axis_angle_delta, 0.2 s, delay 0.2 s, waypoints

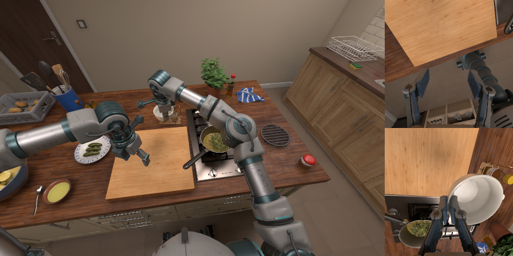R 604 41 248, 18 3 -98, 97 17 18, 4. L 374 150 274, 0 -1 -100, -42 -91 1, 70. Base. Camera 79 -9 764, 64 -10 -76, -15 -99 0

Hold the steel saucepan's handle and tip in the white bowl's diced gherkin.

right position: 0.0 -0.5 0.1; rotation: 0.61 0.78 -0.13 0.4; gripper: 0.0
left position: 0.0 -0.5 0.1; rotation: 0.08 0.04 -1.00 0.6
base: 0.0 1.7 0.0
